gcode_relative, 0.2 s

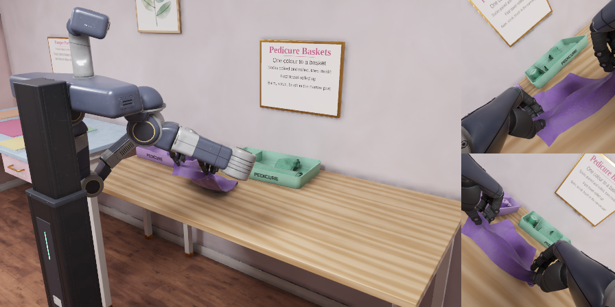R 477 -100 135, 19 7 -98, 97 12 20, 1, tips 15 37 125, 23 53 126, 4 52 126, -13 47 122, -28 49 110. L 503 82 127, 19 -6 -98, -97 14 -20, 1, tips 15 -38 124, 22 -54 126, 3 -54 126, -12 -47 121, -28 -49 110. Base. Camera -721 -1155 751, 75 58 -32, 61 -79 -2

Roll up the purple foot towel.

T1 G91 G1 X-20.3 Y0.8 Z-14.2 A-0.1 B0.7 C0.0 S0.0
T2 G91 G1 X-19.1 Y-0.1 Z-13.7 A-0.1 B0.7 C0.0 S0.0
T2 M100 (thumb) 0.1 -1.0 -0.6
